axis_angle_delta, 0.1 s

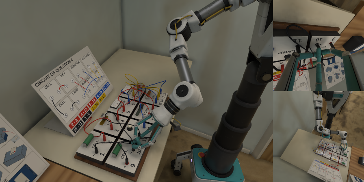R 512 270 80, 65 30 -70, 32 73 61, 14, tips 0 2 196, 13 11 197, 19 -10 178. Base. Camera 444 753 711, 9 -79 -60, -99 -12 0

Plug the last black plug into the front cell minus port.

position: -0.3 0.0 -1.3; rotation: -0.37 0.91 0.17 0.6; gripper: 0.0; thumb: 0.0 -1.3 0.6; index: -1.1 -1.0 -0.5; middle: -0.1 -0.1 0.0
base: 0.0 0.0 0.0
